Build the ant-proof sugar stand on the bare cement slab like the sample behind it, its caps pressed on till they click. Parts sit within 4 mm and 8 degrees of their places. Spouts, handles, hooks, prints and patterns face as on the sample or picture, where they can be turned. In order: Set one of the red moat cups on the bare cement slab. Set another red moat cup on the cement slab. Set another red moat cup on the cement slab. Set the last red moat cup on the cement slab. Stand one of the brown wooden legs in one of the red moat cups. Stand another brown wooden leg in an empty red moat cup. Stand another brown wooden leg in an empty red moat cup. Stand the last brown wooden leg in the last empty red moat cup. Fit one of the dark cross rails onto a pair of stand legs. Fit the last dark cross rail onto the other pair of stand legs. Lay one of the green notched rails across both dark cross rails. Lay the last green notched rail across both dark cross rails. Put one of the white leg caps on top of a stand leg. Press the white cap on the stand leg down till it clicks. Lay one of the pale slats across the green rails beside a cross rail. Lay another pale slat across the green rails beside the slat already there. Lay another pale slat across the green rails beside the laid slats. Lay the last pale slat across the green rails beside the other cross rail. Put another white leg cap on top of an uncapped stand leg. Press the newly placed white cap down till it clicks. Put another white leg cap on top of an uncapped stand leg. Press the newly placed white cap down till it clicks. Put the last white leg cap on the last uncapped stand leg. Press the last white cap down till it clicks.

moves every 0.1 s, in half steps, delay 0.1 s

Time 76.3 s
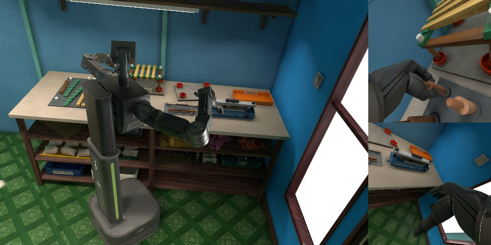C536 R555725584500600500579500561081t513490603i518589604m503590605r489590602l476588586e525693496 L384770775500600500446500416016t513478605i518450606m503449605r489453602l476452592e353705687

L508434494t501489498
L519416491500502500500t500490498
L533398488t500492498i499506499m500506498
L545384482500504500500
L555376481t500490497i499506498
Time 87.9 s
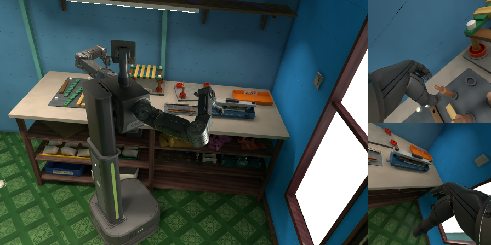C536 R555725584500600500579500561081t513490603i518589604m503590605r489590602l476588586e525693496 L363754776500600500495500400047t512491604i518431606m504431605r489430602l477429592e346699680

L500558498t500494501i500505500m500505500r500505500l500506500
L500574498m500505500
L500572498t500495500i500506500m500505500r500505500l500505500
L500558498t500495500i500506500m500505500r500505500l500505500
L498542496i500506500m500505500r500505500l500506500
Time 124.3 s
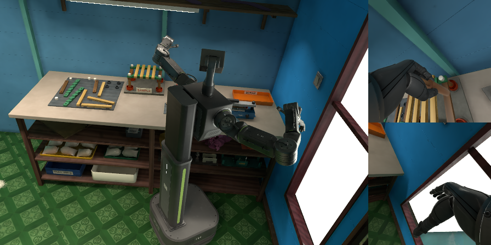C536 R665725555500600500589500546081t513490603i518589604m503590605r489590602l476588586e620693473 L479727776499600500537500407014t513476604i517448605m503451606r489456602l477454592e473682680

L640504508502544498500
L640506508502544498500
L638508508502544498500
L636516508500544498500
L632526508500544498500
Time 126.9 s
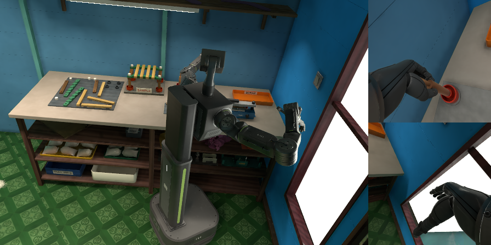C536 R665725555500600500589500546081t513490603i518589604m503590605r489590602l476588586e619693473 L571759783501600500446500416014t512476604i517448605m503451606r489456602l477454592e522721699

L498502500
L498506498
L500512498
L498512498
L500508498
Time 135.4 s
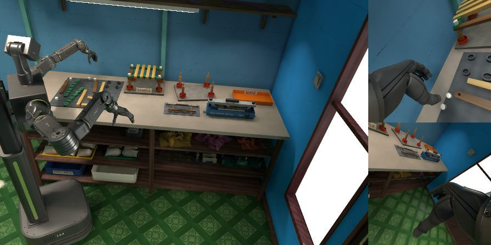C536 R428725554500600500589500547081t513490603i518589604m503590605r489590602l476588586e383693472 L332746778502600501446502416048t513491605i518431606m503431605r489431603l477428592e277718698

B478511500
B483509500
B487507500
B491505500
B495503500
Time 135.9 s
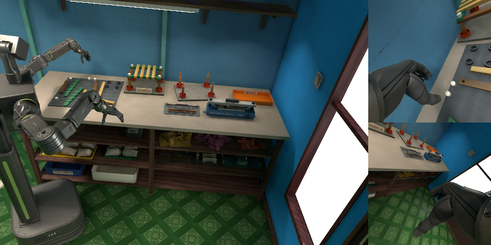C536 R415725554500600500589500546081t513490603i518589604m503590605r489590602l476588586e370693472 L319746778502600501446502416048t513491605i518431606m503431605r489431603l477428592e264718698

hold
hold
hold
hold
hold
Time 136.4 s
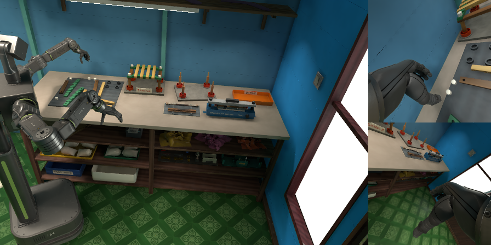C536 R414725554500600500589500547081t513490603i518589604m503590605r489590602l476588586e369693472 L318746778502600501446501416048t513491605i518431606m503431605r489431603l477428592e263718698

hold
hold
hold
L484510486500508500500
L469524471500518500500
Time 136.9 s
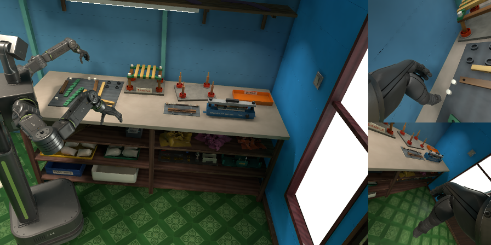C536 R414725554500600500589500547081t513490603i518589604m503590605r489590602l476588586e369693472 L318747777502600500445501416048t513491605i518431606m503431605r489431603l477428592e262718698

L451538459500530500500
L442544450500538500500
L439546447500542500500
L441548442500546502500
L443548442500548502500
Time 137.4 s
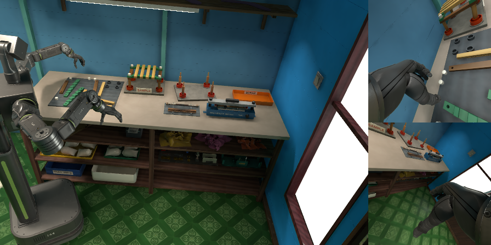C536 R414725554500600500589500547081t513490603i518589604m503590605r489590602l476588586e369693472 L308755769502600501428502431048t513491605i518431606m503431605r489431603l477428592e246714695

L443546444498548500500
L440546449498546500500
L438546451500546500500
L436548449500546500500
L435550447500546500500
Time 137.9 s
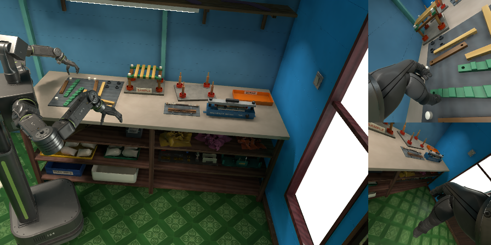C536 R414725554500600500589500546081t513490603i518589604m503590605r489590602l476588586e369693472 L296766758501600500408501460048t513491605i518431606m503431605r489431603l477428592e238697692

L435554443500546500500
L435558443500546502500
L444556450500538502500e483520496
L455552461500530502500e485526496
L473544473e494524501
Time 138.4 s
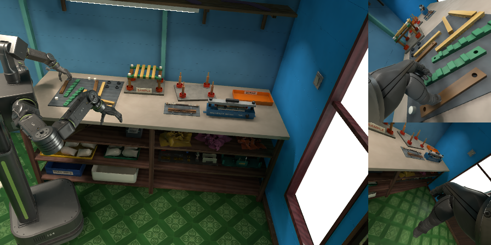C536 R414725554500600500589500547081t513490603i518589604m503590605r489590602l476588586e369693472 L283778747500600500400501491048t513491605i518431606m503431605r489431603l477428592e234696690

L484536484498510502500
L491522491
L495510494500502500500
hold
hold
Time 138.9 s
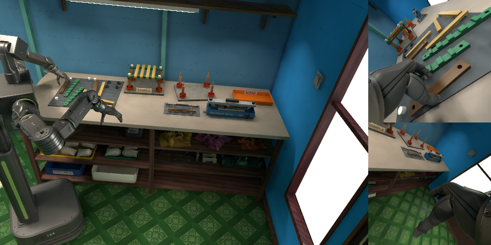C536 R414725554500600500589500547081t513490603i518589604m503590605r489590602l476588586e369693472 L280784744500600500400500497048t513491605i518431606m503431605r489431603l477428592e233700690

hold
L500512500t500496500i500502500m500503500r500503500l500501500
L500524500t500494500i500504500m500505500r500505500l500504500
L498530500t500494500m500505500
L498524498t500495500i500505500m500505500r500505500
L498514498t500496500i500506500m500505500r500506500l500503500
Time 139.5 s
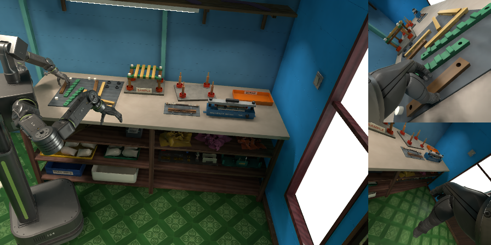C536 R414725554500600500589500547081t513490603i518589604m503590605r489590602l476588586e369693472 L280787745500600500400500497039t513486605i518434606m503435605r489435603l477432592e234702690

Lt500496500i500506500m500505500r500506500
Lt500496500i500507500m500505500r500506500l500503500
Lt500496500i500507500m500505500r500506500l500503500
Lt500495500i500507500m500505500r500506500l500503500
Lt500495500i500503500m500505500r500506499l500503500
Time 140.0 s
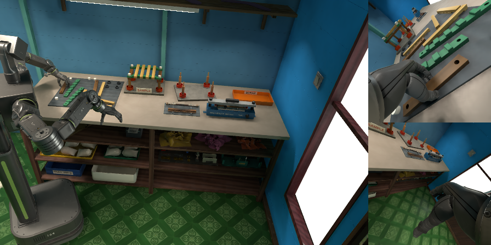C536 R414725554500600500589500547081t513490603i518589604m503590605r489590602l476588586e369693472 L280789745500600500400500497025t513481605i518443606m503443605r489444603l477436592e235703691

Lt500500499m500505500r500507499l500503500
Lt500496499i500505499m500501500r501502499l500506500
Lt500490498i500507498l500510500
L500496498t500486497i500507498m500500499r501501500l500510500
L500478498r500501500
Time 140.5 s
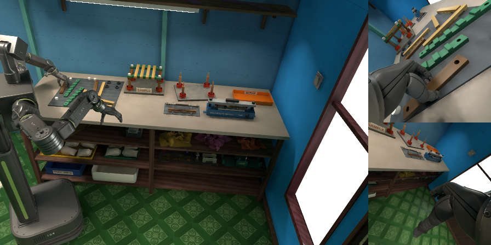C536 R414725554500600500589500547081t513490603i518589604m503590605r489590602l476588586e369693472 L280789745500600500400500497024t513482605i518446606m503446606r490447602l477443592e235703691

L500458498m500502499r500501500
L500432498t500489498r500502499
L500412498e472466481
L500390498e467460476
L498374496e465458472
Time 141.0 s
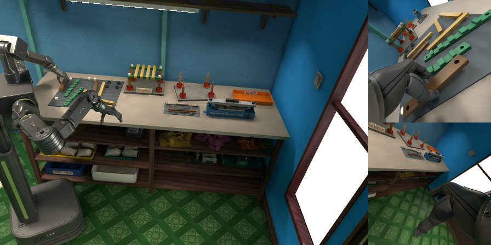C536 R414725554500600500589500547081t513490603i518589604m503590605r489590602l476588586e369693472 L280780745500600500400500497023t513480605i518445606m503445605r490446603l477450592e232698689

L498368496e473454475
L498372498
L498384498
L500402498
L500436498
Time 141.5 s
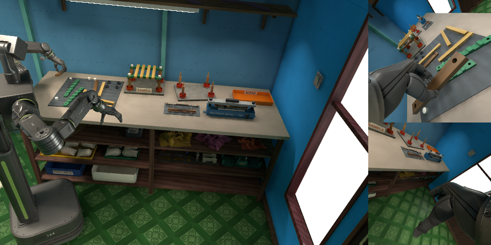C536 R414725554500600500589500546081t513490603i518589604m503590605r489590602l476588586e369693472 L280754745500600500400500497023t512480605i518445606m503445605r490448602l477450592e226689683

L498468498
hold
hold
hold
hold
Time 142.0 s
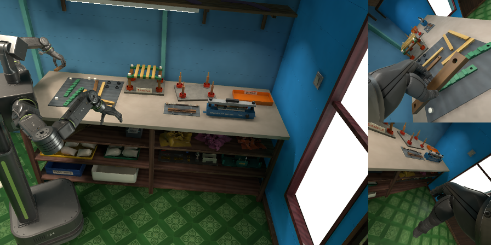C536 R414725554500600500589500547081t513490603i518589604m503590605r489590602l476588586e369693472 L280746745500600500400500497023t512480605i518445606m503444605r490448602l477450592e225687682

B501500500
B505498499
B511496498
L504498498 B517494498
B522492497
B528489496
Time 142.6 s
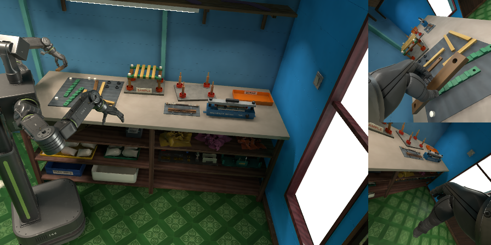C536 R419725554500600500589500546081t513490603i518589604m503590605r489590602l476588586e375693472 L286746745500600500400500498023t512480605i518445606m503444605r490448602l477450592e233687683

B533488495
Lt502489498 B538486495
B542484494
B546483493
B550481492
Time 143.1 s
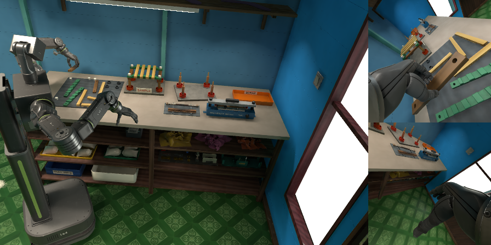C536 R440725554500600500590500544081t513490603i518589604m503590605r489590602l476588586e396693473 L311746748500600500400500500023t513480605i518445606m503445605r490448602l477450592e258687687

B554480492
B558478492
B560478492
B562477491
B564476491
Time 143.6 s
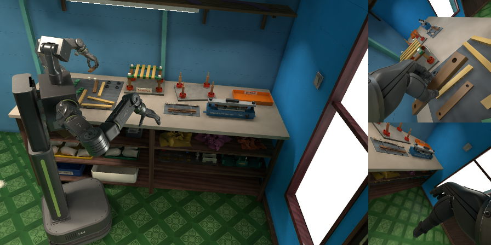C536 R469725553500600500591500542081t513490603i518589604m503590605r489590602l476588586e420693473 L345746751500600500400500502023t513480605i518445606m503445605r490448602l477450592e287687691

B566475490
B567475490
B567474490
B567474491
B567475491
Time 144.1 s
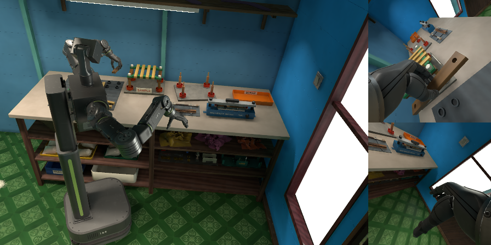C536 R506725551500600500592500538081t513490603i518589604m503590605r489590602l476588586e454693473 L390746753500600500400500506023t513480605i518445606m503445605r490448602l477450592e329687695

B566476490
B564476490
B562477491
Lt498490497i499508498 B560478492
B557478492
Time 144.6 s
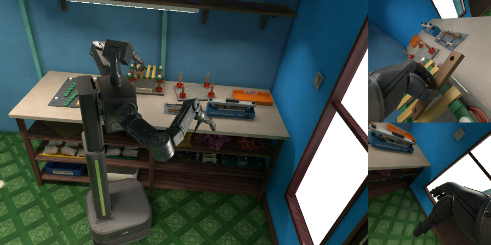C536 R543725547500600500594500535081t513490603i518589604m503590605r489590602l476588586e488693471 L434746753500600500400500510022t516480605i518444606m503446605r490448602l477450592e371686697

B554479492
B550481492
L497498497500502500500 B546483493
B542485494
B537486495
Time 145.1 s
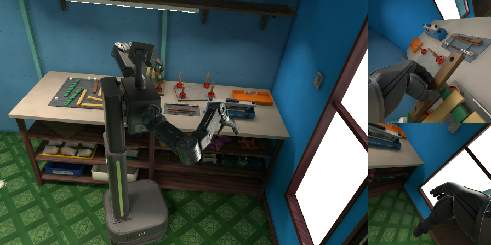C536 R573725543500600500595500532081t513490603i518589604m503590605r489590602l476588586e515693468 L470746752500600500401500513022t512480604i517444606m503445605r490448602l477450592e405686698

B532488496
B527490496
B521492497
B516494498
B510496499
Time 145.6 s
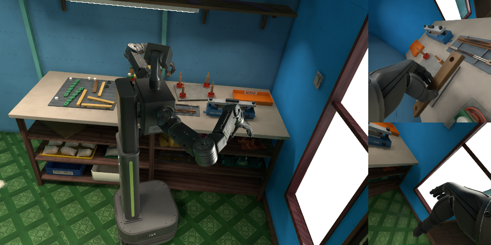C536 R590725540500600500595500531081t513490603i518589604m503590605r489590602l476588586e531693467 L490746751500600500401500515022t512480604i517444606m503445605r490448602l477450592e425686698

B505499499
hold
hold
hold
hold
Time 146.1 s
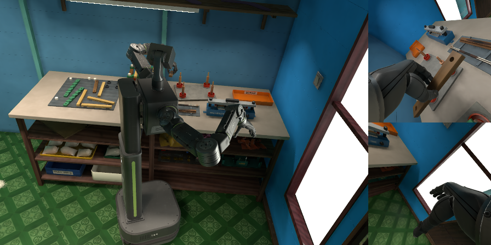C536 R592725540500600500595500531081t513490603i518589604m503590605r489590602l476588586e534693467 L493746751500600500401500515022t512480604i517444606m503445605r490448602l477450592e428687698

hold
hold
hold
L521498500500494500500
L547500505500486500500
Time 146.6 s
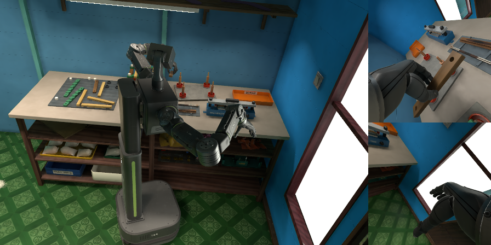C536 R592725540500600500595500531081t513490603i518589604m503590605r489590602l476588586e534693467 L493746751500600500401500515022t512480604i517444606m503445605r490448602l477450592e428687699

L575504507500478500500t502490499m500503499
L590506509500474500500
L588510507501474498500
L575512507501476498500
L554518505501484498500
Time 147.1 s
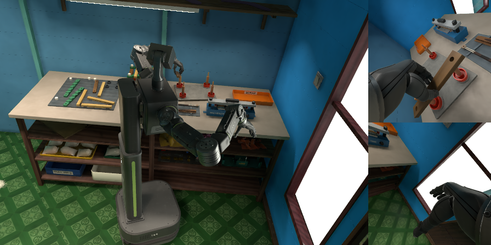C536 R593725540500600500595500531081t513490603i518589604m503590605r489590602l476588586e534693467 L508747752499600500400499501022t513480605i517444606m503445605r490448602l477450592e435691702

L534520502502490499500
L517516501
hold
hold
hold
